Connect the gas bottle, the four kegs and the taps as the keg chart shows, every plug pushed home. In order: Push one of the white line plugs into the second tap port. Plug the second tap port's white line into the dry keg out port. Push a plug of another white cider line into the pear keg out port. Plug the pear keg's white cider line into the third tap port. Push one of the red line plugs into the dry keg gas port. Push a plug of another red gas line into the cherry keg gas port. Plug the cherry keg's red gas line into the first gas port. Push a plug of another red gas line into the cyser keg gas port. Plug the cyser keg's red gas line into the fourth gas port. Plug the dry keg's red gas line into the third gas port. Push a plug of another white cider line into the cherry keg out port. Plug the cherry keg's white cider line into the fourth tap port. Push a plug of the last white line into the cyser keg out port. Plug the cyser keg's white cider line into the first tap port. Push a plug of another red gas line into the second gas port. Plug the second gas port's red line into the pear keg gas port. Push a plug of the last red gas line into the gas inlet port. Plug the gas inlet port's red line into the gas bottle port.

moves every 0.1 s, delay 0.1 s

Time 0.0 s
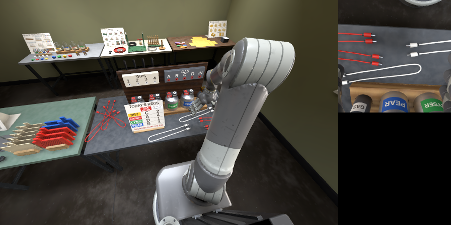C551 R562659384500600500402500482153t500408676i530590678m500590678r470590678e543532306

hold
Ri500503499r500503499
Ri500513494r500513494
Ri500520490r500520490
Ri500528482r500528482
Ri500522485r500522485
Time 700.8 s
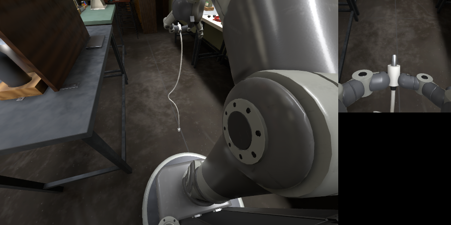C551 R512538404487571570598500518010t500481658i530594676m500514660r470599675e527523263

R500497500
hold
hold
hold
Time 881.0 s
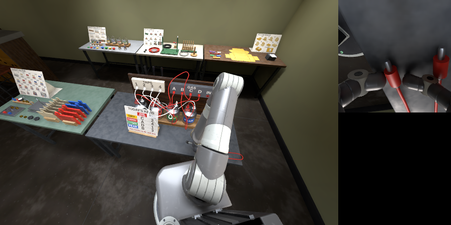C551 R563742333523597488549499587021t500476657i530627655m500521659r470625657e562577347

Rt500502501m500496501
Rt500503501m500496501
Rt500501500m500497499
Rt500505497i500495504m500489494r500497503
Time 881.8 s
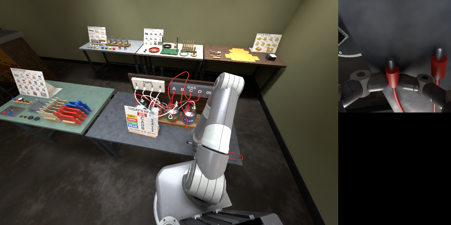C551 R563742333523597489549498587011t500480656i530625657m500514658r470617663e562577347

Rr500492505
Ri500493506r500492505
Ri500493506m500479488r500492505
Rr500492505
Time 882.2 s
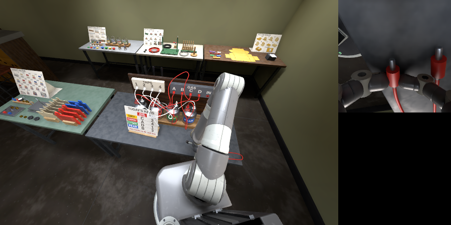C551 R563742333523597490549498587011t500481656i530624657m500515659r470608669e563577347

Rr500492505
Rr500492504
R500500497
R500496497i500493506
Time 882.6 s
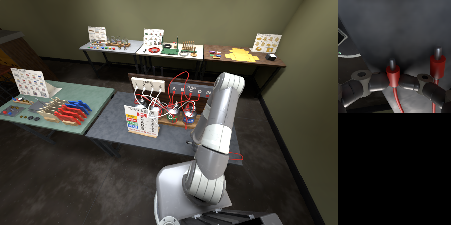C551 R563742333523597490549497587011t500481656i530623658m500515659r470602673e563577347

R499490497i500492506r500494503
R499484498i500492506r500495502
R500480499t500509495i500492506m500484491r500495502
R500477499t500506498i500492505m500489495r500495502
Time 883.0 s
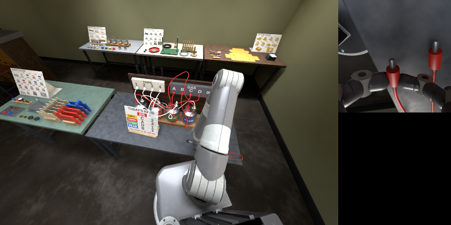C551 R563736333523597488549500587011t500481656i530615665m500515659r470595676e559572345

R500479499t500505498i500492505m500491496r500498501e491478488
R500483499i500492505
R501491500i500492505r500501500
Ri500492505
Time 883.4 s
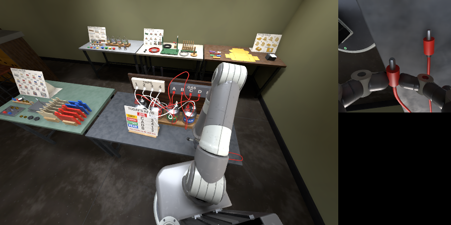C551 R563728333522597488548500587012t500480657i530606671m500515660r470593677e554563340

Ri500493504r500501499
hold
hold
hold
hold
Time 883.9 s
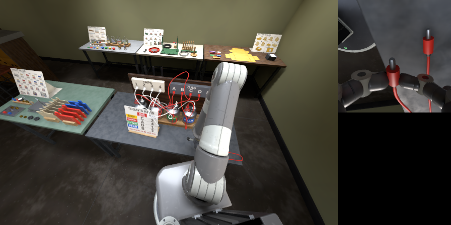C551 R563728333522597487549500587012t500480657i530598675m500515660r470594676e554562340

hold
R500494500502500502500
R501489502505501504500
R502485503508508507500t500506497i500499500m500489494r500501500
R503484505511514510500t500507496m500487493
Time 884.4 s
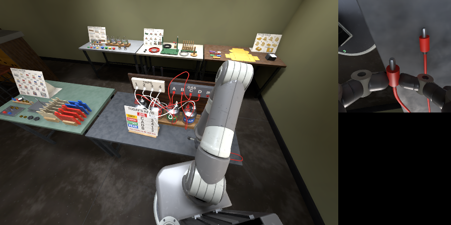C551 R564724334517598493553497585012t500480657i530597676m500515660r470594676e559557334

R503484508511518513500t500509495i500499500m500485491
R504485509510519514500t500510495i500498501m500483490e536486462
R504485510509520515500t500511494m500481488e532489463
R504485510508520516500t500513493m500479487
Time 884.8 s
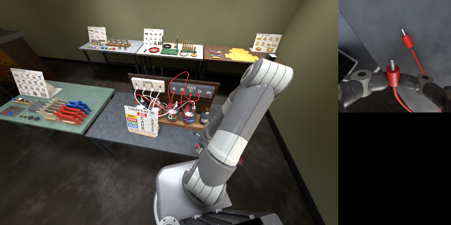C551 R565717338497600507575498566011t500480657i530595676m500515659r470595676e574550318

R505486511506520517500i500499500
R506486512505520518500t500514493m500478487
R505486514504520519500
R504487513502520519500
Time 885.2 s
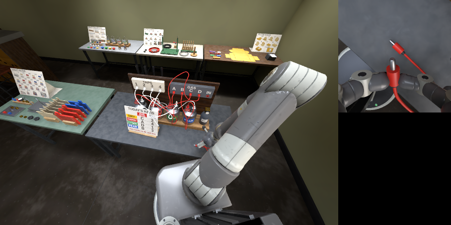C551 R566711342478596517589512544011t500481657i530594676m500515659r470595676e579548310

R505488513501520519500
R505488513501520519500
R505488513500520519500
R505488513499519519500
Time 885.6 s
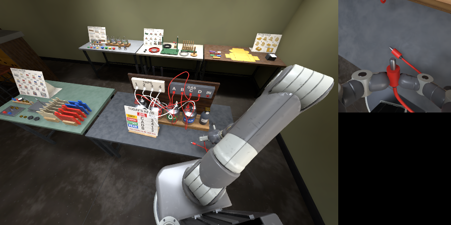C551 R567706348459587528591538517011t500481657i530594676m500515659r470595676e582549308

R505488514499518519500e517510494
R505488514499518519500e519511493
R505487514499518520500
R505487515498518520500
